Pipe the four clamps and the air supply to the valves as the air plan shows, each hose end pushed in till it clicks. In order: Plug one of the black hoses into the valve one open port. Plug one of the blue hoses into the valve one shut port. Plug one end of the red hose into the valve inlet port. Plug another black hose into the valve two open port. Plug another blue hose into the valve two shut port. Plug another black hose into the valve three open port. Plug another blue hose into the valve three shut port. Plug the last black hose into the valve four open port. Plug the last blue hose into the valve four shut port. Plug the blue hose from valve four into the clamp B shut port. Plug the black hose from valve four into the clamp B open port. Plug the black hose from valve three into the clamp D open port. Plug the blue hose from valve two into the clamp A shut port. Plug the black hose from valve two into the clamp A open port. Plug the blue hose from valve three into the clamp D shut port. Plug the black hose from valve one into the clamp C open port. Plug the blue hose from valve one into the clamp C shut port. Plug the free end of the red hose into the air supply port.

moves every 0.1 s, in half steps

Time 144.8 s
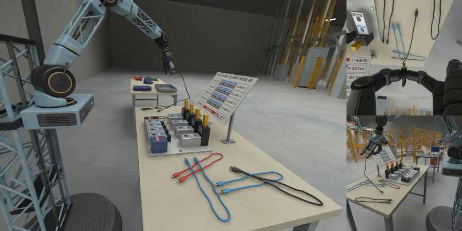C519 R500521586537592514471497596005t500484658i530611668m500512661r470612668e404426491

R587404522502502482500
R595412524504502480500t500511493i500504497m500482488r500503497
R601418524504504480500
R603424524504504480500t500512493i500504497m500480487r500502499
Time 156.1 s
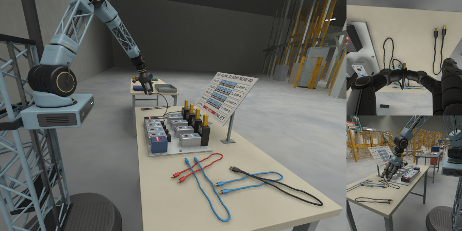C519 R454566573532594509476499597004t500485658i530603674m500512661r470608670e382424498

R411590478496500510500
R415584476498500510500
R415576478498500508500
R416568480500500506500
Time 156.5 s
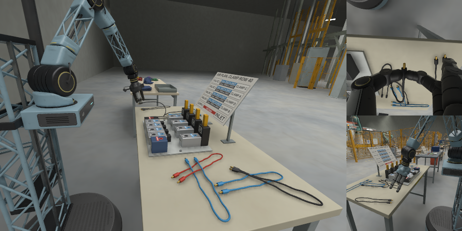C519 R433587568526596506476500597004t500485658i530603674m500512661r470608670e378428505

R415562478500500504500
R419554478
R424550480
R430548482
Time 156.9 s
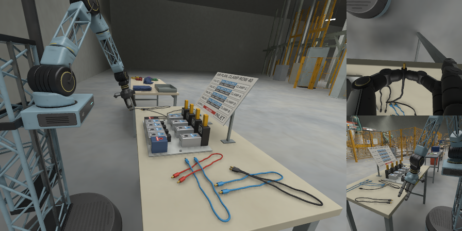C519 R416600564524597506476500597004t500485658i530603674m500512661r470608670e369432511

R440544483
R450542485
R462540491
R472538493
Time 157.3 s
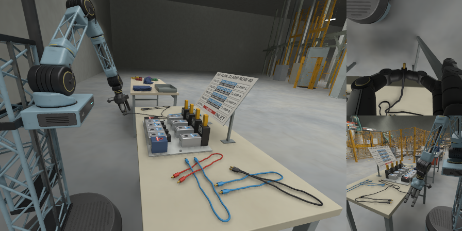C519 R405609561524597506476500597004t500485658i530603674m500512661r470608670e360437517

R482530494
R488522494
R492516498500500502500
R494512498
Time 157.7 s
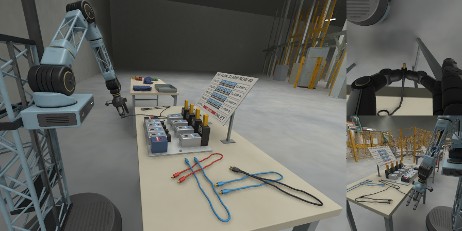C519 R401615560524597506476500597004t500485658i530603674m500512661r470608670e358441521

hold
hold
hold
hold
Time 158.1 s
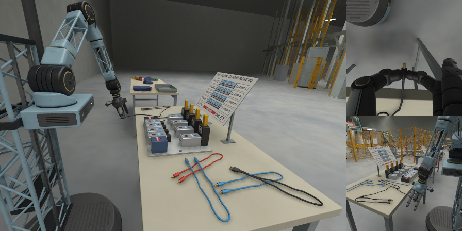C519 R401615560524597506476500597004t500485658i530603674m500512661r470608670e358441521

Rt500515491m500471477
Rt500510500m500477488r500503498
Rt500484518i500513491m500507514r500507494
Rt500448523i500520485m500552522r500511491
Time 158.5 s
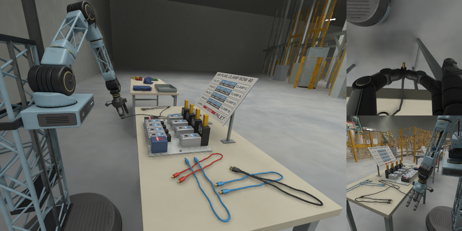C519 R401615560523597506476500597003t500484661i530603673m500511663r470610669e358441521

Rt500435516i500517488m500569517r500509493
Rt500443502m500556504
Rt500467495m500530495
Rt500483495i500506495m500518495r500505496
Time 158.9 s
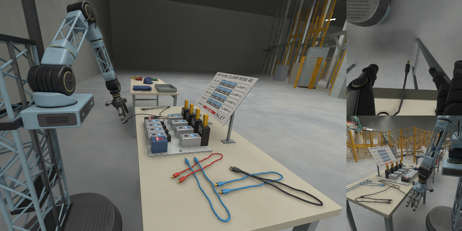C519 R401615560523597506476500597139t500417680i530620661m500579681r470617663e358441521

Rt500490496r500505496
Rt500493497i500503497r500505496
Rr500505496
Rt500499499
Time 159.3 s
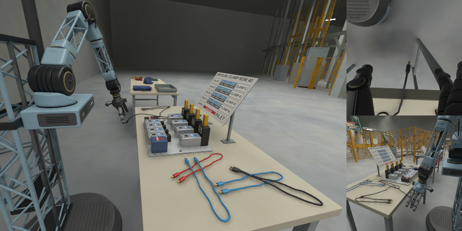C519 R401615560523597506476500597152t500407676i530624657m500590679r470623659e358441521

hold
Rr500502498
hold
Rt500499500
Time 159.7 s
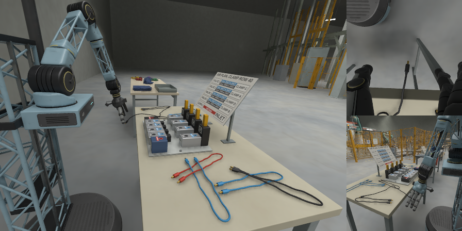C519 R401615560523597506476500597152t500408676i530625657m500590678r470623659e358441521

Rr500503497
hold
hold
hold
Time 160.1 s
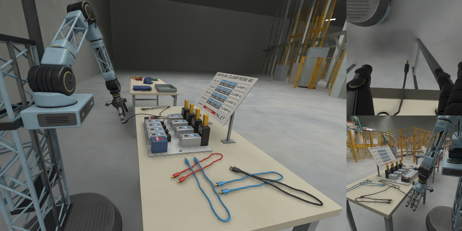C519 R401615560523597506476500597152t500407676i530625657m500590678r470623659e358441521

hold
hold
hold
hold
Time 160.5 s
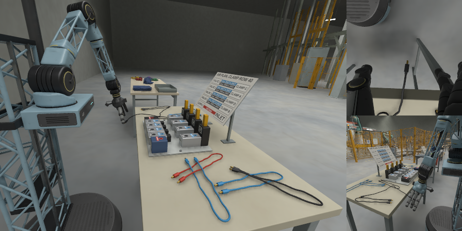C519 R401615560523597506476500597152t500407676i530625657m500590678r470623659e358441521

hold
Rt500501500r500502498
R502502500500498504500t500504500m500497499
R504502500502498508500t500507500m500493499
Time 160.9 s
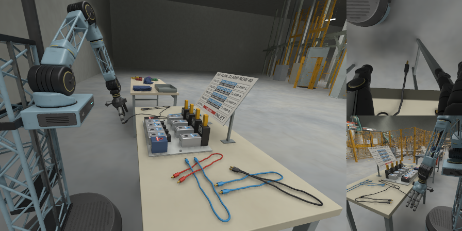C519 R401616560522597506475500597152t500409676i530625657m500589678r470622660e360441521

R506502500504496510500t500509500m500491500
R504504500504494510500t500510500m500491500
R504504500504492510500t500510500m500490500
R506504502502492510500t500508500m500490500
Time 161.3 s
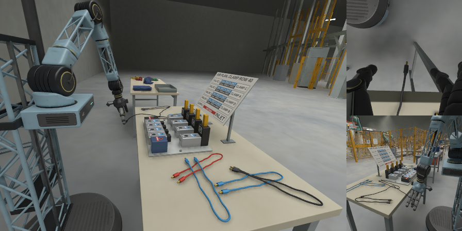C519 R402617560516598510471495596132t500421676i530625657m500576678r470621660e372440520

R508504502500492510500t500507500m500490500
R508506502498492512500t500506500m500489500
R508506502498492516500t500506500m500489500e590504484
R508504500500492518500t500507499m500489500
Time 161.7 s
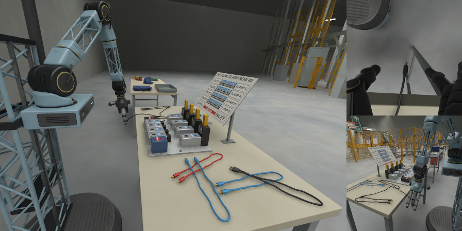C519 R403618561507599509466494594111t500428677i530625657m500563678r470621660e387440517

R506504500500492518500t500508499m500489500
R506504500502492518500t500508499m500489500e599512472
R506506502504492520500t500509500m500488500e599516470
R506506500506492520500t500509500m500488500
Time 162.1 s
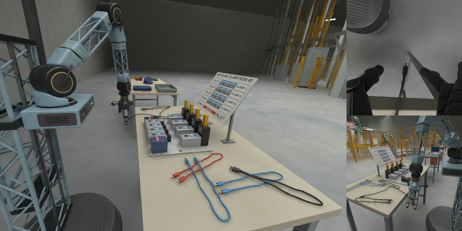C519 R404619561494599511461488591089t500437676i530625657m500549678r470621660e406442512

R508504500508492520500t500510500m500488500
R508504498510492520500t500509500m500489500e607526455
R508506498512494520500t500509500m500489500e603530452
R506506500514494520500t500510500m500489500e605536445
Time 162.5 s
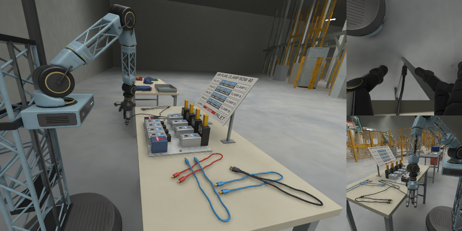C519 R405620561481597517458476588065t500448676i530625657m500535678r470621660e426447504

R506506500516494518500t500511500m500488500
R506504500518498512500t500512500m500495500
R504504500516502506500t500512500m500495500
R502504500512502504500t500512500
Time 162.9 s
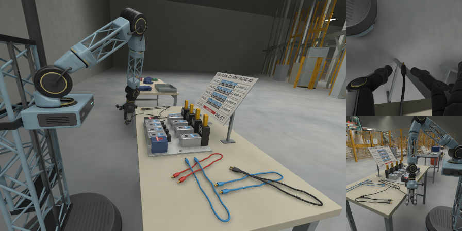C519 R406621561473592527459463583042t500460676i530625657m500526678r470621660e443454494

R502504502t500512500
R504504502t500502499m500497499
R504504502t500509497i500496503m500484494r500501499
R504502502t500502500i500501500m500501500r500503497
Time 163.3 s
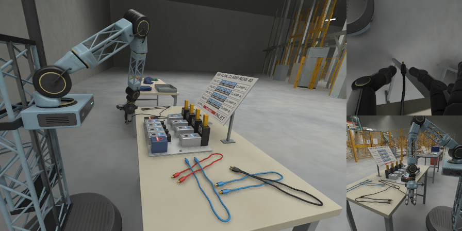C519 R407622562472591530459461582026t500469675i530623658m500519677r470621660e446456492

R504502502t500503501i500501499m500504502
R502502502t500502502m500508503
R502502502t500506498i500498502m500491496r500503498
R504502502t500502500i500501500m500501500r500505496
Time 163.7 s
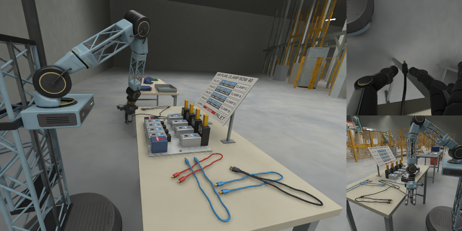C519 R408622562472591530459461582026t500473676i530624657m500522678r470621661e447457492

Rr500503497
Rr500502498
Rr500502498
hold
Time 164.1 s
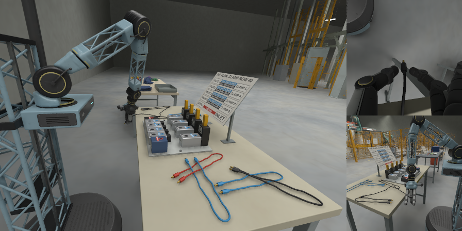C519 R408622563472591530459461582025t500474676i530623658m500523678r470622659e447457492

hold
hold
hold
R500500500
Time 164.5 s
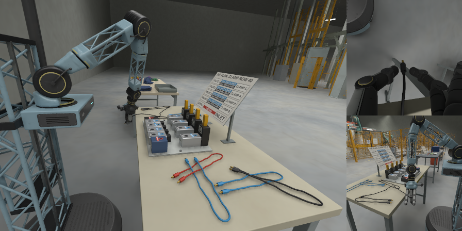C519 R408622563472591530459461582026t500474676i530623658m500523678r470623659e447457492

hold
hold
hold
hold
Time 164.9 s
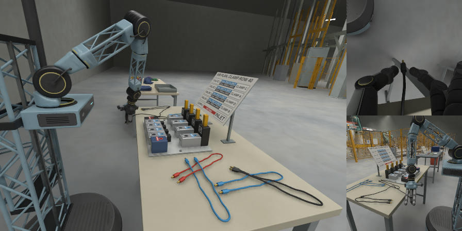C519 R408622563472591530459461582026t500474676i530623658m500523678r470623659e447457492

R498498496
R498496494
hold
hold
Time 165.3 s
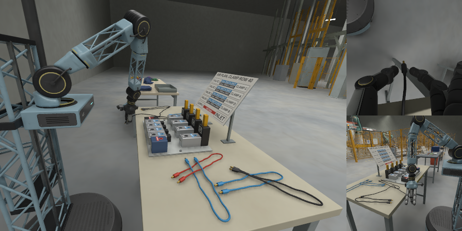C519 R408622562472591530459461582026t500474676i530623658m500523678r470623659e447456491

hold
R500498500t500503500m500497500r500502498
Rt500505500m500495500
Rt500505500m500495500
Rt500505500m500495500
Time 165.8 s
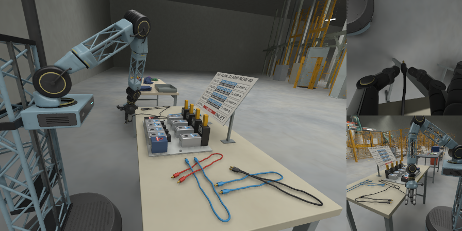C519 R408622562472591530459461582019t500477676i530623658m500520678r470622659e447456491

Rt500505500m500495500
Rt500505500m500495500
Rt500505500m500495500
Rt500505498i500501499m500490496r500502498
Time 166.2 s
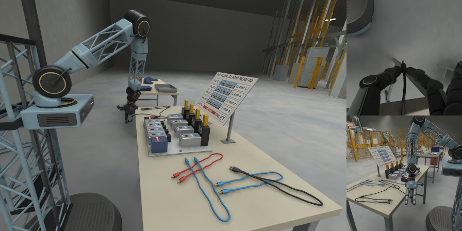C519 R408622562472591530459461582010t500482676i530623658m500515679r470622659e447456491

Rt500517492i500498502m500472486r500499501
Rt500528484i500494505m500457472r500495504
Rt500531482i500491507m500455469r500492506
Rt500531483i500491507m500454469r500491507
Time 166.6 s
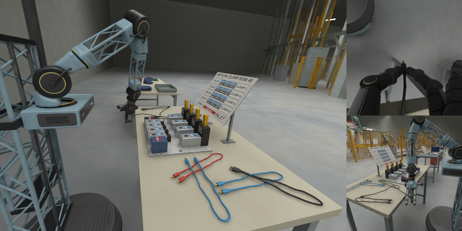C519 R408622562472591530459461582006t500484675i530618663m500513677r470618663e447456491

Rt500530484i500494504r500492506
Ri500498502r500492505
Rr500496503
Ri500501499r500496502
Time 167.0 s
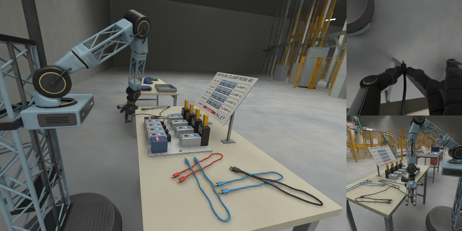C519 R408622562472591530459461582006t500485675i530608670m500513677r470608670e447456491

Ri500499501r500496502
Ri500496502r500498501
Rr500496502
hold
Ri500496502r500496502
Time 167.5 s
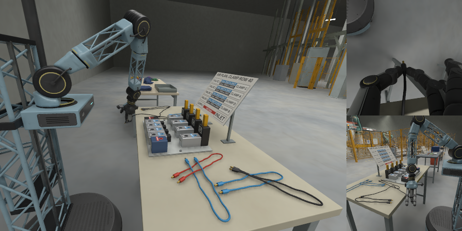C519 R408622562472591530459461582006t500485675i530604672m500513677r470602673e447456491

R498496500i500495502r500496502
R496490498
R496478498i500495502r500497501
R496460498498500498500i500495502r500497501
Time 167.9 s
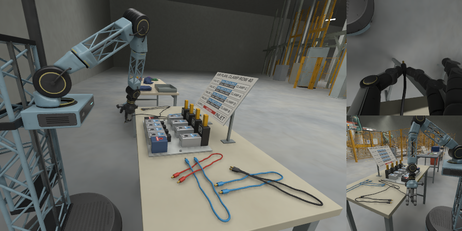C519 R407619562472591530459461582006t500485675i530598675m500513677r470598675e446454490

R498438500496500496500
R500416502492500492500r500497501
R508398502490500490500e411410472
R516386506490500490500e413412460
